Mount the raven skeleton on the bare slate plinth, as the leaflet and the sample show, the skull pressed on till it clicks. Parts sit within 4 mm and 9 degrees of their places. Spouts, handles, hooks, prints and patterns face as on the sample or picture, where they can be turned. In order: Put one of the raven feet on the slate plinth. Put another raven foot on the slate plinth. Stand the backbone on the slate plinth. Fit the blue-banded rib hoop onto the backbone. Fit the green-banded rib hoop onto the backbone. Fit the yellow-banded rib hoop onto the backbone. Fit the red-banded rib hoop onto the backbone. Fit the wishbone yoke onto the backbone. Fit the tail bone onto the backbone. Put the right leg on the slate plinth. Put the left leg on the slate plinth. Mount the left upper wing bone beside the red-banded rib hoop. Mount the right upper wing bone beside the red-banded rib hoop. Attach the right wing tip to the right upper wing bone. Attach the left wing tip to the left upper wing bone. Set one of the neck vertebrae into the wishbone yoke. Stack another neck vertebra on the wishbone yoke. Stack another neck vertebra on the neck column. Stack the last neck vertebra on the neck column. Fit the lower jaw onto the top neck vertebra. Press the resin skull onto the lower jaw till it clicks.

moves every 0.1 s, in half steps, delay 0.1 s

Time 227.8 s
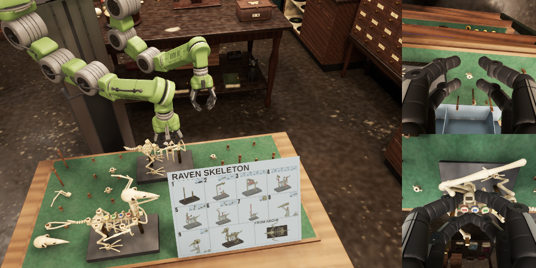C544 R458695441497599514402500480010t518487646i518514646m482506645r482496646e394642471 L491702503504598480598500520023t518520647i518480646m482481646r482519646e429672555

R492506495509500495500
R493508497507500496500
R494510499
R496512500
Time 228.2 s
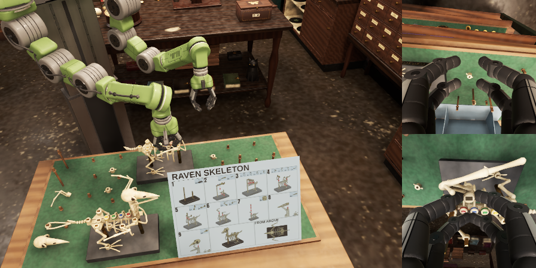C544 R458697440499598519402503480010t518487646i518514646m482506645r482496646e393643469 L491702503504598480598500520023t518520647i518480646m482481646r482519646e429672555

R497512502502500499500
R497514502
R497514502
R496516505
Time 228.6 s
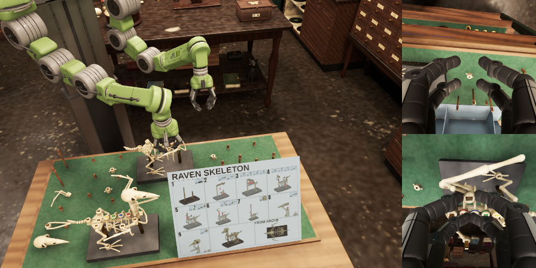C544 R458699440499598520402503480010t518487646i518514646m482506645r482496646e393644469 L491702503504598480598500520023t518520647i518480646m482481646r482519646e429672555

R498514504
R497510502
R495506503499500503500
R496502505498502504500
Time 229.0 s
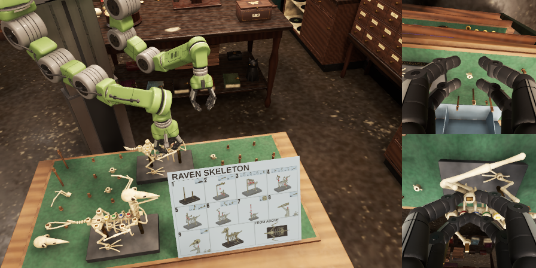C544 R458700440500598520402504481010t518488645i518514646m482506645r482496646e393644469 L490702503504598480598500520023t518520647i518480646m482481646r482519646e429672555

R499498506496502505500
R500494507494502506500
R501490509493502507500
R499486510491502505500
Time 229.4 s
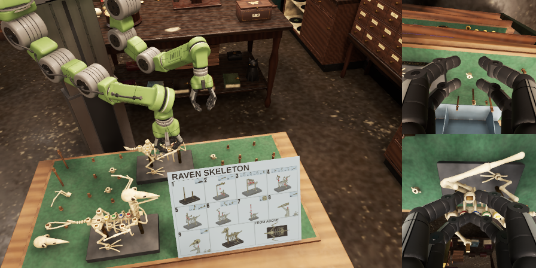C544 R458699440497599516402499482010t518488645i518514646m482506645r482496646e394644470 L491703503504598480598500520023t518520647i518480646m482481646r482519646e429672555

R498486508493502504500
R499488506493502504500
R500490504
R498494504497500502500
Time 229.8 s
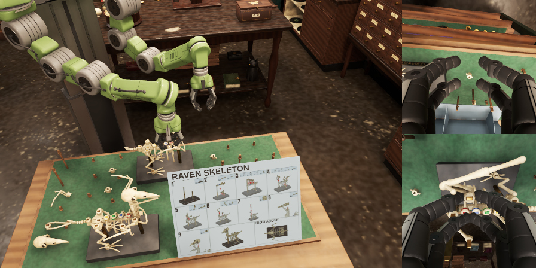C544 R459697442493599511401495484010t518488646i518514646m482506645r482496646e395642472 L491702503504598480598500520023t518520647i518480646m482481646r482519646e429672555

hold
hold
hold
R494500499503500498500
R493502497505500497500
